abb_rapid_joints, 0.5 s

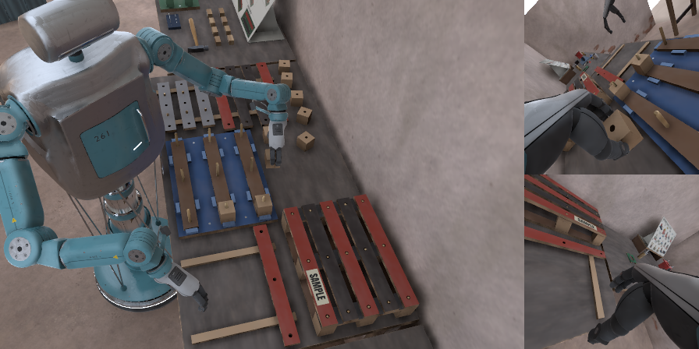R joints 52 28 -50 87 34 -71 32, 581 -160 149, 0 0 -100, 98 20 0, 82, tips 15 -2 125, 21 95 126, 4 95 126. L joints 8 39 14 99 66 -85 -45, 416 397 123, 0 1 -100, -72 69 0, 45, tips 15 -15 125, 21 -75 125, 4 -75 125. Torso joints 417. Base. Camera 988 -410 1245, -38 50 -78, 76 65 5
T_ROB_R: MoveAbsJ [52.0,27.8,-49.7,87.1,33.7,-70.8,31.5], vmax, fine, tool0;
T_ROB_R: g_MoveTo 82.0;
T_ROB_R: Set_thumb [14.6,-2.2,124.7];
T_ROB_R: Set_index [21.0,94.8,125.7];
T_ROB_R: Set_middle [3.5,94.8,125.5];
T_ROB_L: MoveAbsJ [7.5,39.4,14.1,99.5,66.2,-84.7,-45.1], vmax, fine, tool0;
T_ROB_L: g_MoveTo 44.7;
T_ROB_L: Set_thumb [15.1,-15.0,124.5];
T_ROB_L: Set_index [21.4,-74.6,125.3];
T_ROB_L: Set_middle [4.1,-74.7,125.4];
Set_torso [416.9];
Set_base [0.0,0.0,0.0];

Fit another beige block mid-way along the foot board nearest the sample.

T_ROB_R: MoveAbsJ [52.0,27.8,-49.7,86.9,33.6,-70.7,31.5], vmax, fine, tool0;
T_ROB_R: g_MoveTo 82.3;
T_ROB_R: Set_thumb [14.7,-2.1,124.7];
T_ROB_R: Set_index [21.0,95.0,125.6];
T_ROB_R: Set_middle [3.6,95.1,125.5];
T_ROB_L: MoveAbsJ [-5.3,36.6,22.2,122.6,62.2,-87.4,-27.1], vmax, fine, tool0;
T_ROB_L: g_MoveTo 29.5;
T_ROB_L: Set_thumb [16.1,-33.0,121.5];
T_ROB_L: Set_index [21.1,-62.9,123.4];
T_ROB_L: Set_middle [4.4,-67.1,123.4];
Set_base [-0.1,0.0,0.0];
